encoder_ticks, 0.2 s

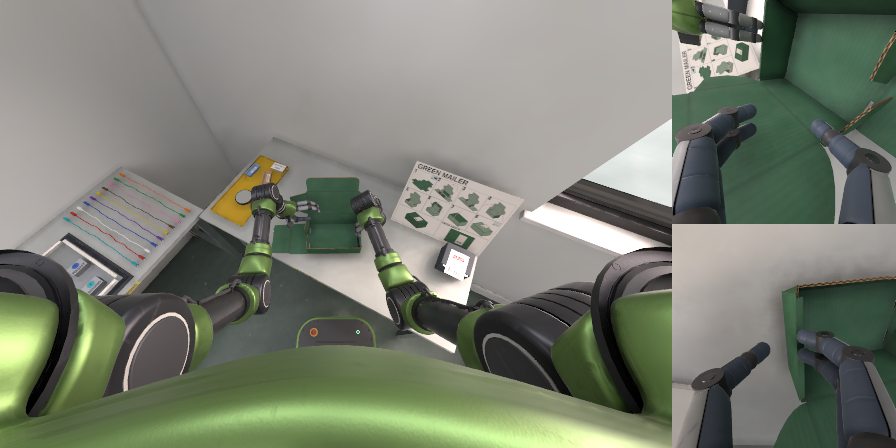R joints -16 10 81 -29 -99 -77, 507 -127 97, 0 17 -99, -1 99 17, 30, tips 0 -24 145, 12 23 147, -12 23 147. L joints 2 14 76 15 -87 -80, 578 101 144, 18 -80 -57, -12 55 -82, 60, tips 0 39 145, 12 -38 147, -12 -38 147. Torso joints 778. Base. Head 0 62. Camera 91 2 965, 47 0 -88, 0 -100 0
1864,2164,2972,1714,922,1168,30,0,-24,145,12,23,147,-12,23,147,2075,2205,2917,2220,1054,1134,60,0,39,145,12,-38,147,-12,-38,147,778,0,0,2048,2045,2754

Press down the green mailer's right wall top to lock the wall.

1856,2172,2932,1701,939,1193,32,0,-24,145,12,24,148,-12,26,149,2074,2210,2910,2218,1055,1134,60,0,39,145,12,-38,147,-12,-38,146,776,0,0,2048,2045,2754
